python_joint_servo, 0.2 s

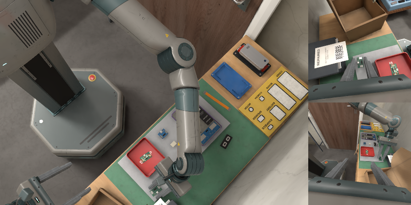R joints 30 52 -34 123 -88 70 -37, 487 -151 201, 6 74 -67, 100 -8 0, 90. L joints 59 17 -71 64 -95 68 -60, 687 3 25, -6 -50 -87, -99 12 0, 34. Torso joints 834. Base. Camera 693 -11 1179, -21 21 -96, 70 72 0
right.servo_j([0.525, 0.907, -0.587, 2.142, -1.544, 1.213, -0.652])
right.gripper.move(0.090)
left.servo_j([1.027, 0.302, -1.238, 1.109, -1.650, 1.178, -1.054])
left.gripper.move(0.034)
torso.move(0.834)
base.move(0.000, 0.000, 0.000)

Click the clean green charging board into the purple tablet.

left.servo_j([1.028, 0.301, -1.238, 1.104, -1.649, 1.178, -1.059])
